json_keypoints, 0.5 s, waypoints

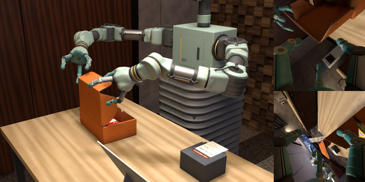R 636 -197 251, 55 69 -47, -82 34 -46, 106, tips 0 -61 146, 53 30 147, -52 30 147. L 658 75 252, 43 -77 -47, -21 42 -88, 105, tips 0 60 147, 53 -31 146, -52 -30 147. Base. Camera 1233 1084 657, -56 -76 -34, -80 59 -1
{"right": {"points": [569.6, -279.3, 308.0, 687.1, -218.1, 280.1, 584.1, -175.4, 222.4], "thumb": [0.0, -60.9, 146.3], "index": [52.8, 30.3, 146.9], "middle": [-52.5, 30.4, 146.8]}, "left": {"points": [605.7, 167.7, 308.0, 644.8, 101.6, 196.6, 670.6, 49.0, 306.8], "thumb": [0.0, 60.5, 147.1], "index": [52.5, -30.6, 146.4], "middle": [-51.9, -29.9, 147.0]}, "base": [0.0, 0.0, 0.000]}

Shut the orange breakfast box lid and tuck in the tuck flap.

{"right": {"points": [571.4, -256.7, 294.3, 683.7, -193.8, 262.4, 590.3, -153.6, 212.9], "thumb": [0.0, -54.3, 146.3], "index": [44.4, 26.1, 146.9], "middle": [-44.4, 25.9, 146.7]}, "left": {"points": [602.2, 143.7, 294.2, 640.9, 73.8, 188.7, 667.7, 28.9, 287.6], "thumb": [0.0, 53.7, 146.5], "index": [44.8, -26.1, 146.6], "middle": [-44.0, -25.8, 146.5]}, "base": [0.2, 0.0, 0.000]}
